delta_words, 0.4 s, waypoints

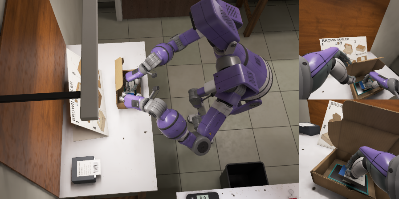R -62 1557 806, -10 93 -35, -99 -13 -8, 5, tips 15 38 124, 21 57 126, 4 58 125, -12 59 122. L -48 1353 670, -5 78 63, 100 3 4, 43, tips 15 -18 124, 24 -76 126, 6 -76 125, -10 -40 66. Base. Camera 1614, 2 90 43, 100 -3 0

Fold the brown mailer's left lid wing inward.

R down 13 tipaway 0 open 4t500498501i500502500m499500501r500500500 L left 52 down 84 near 21 tipaway 1 ccw 2 tipright 1 close 1t500498500i500502500m500501500r500500499 B500500500
